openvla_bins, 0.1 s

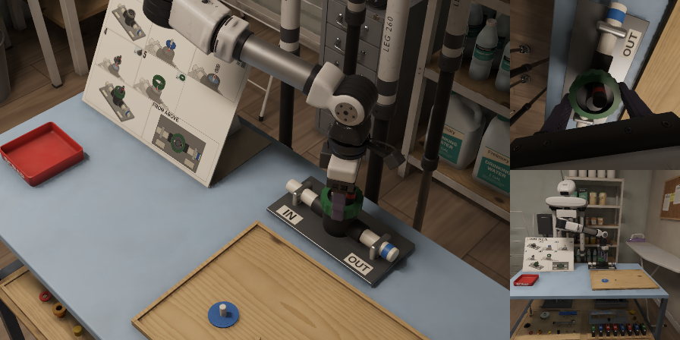R 158 51 1297, 0 73 69, -28 66 -70, 73. Base. Camera 1018, -1 -73 -69

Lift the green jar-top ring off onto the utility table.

128 127 127 128 128 128 146 128 128 128
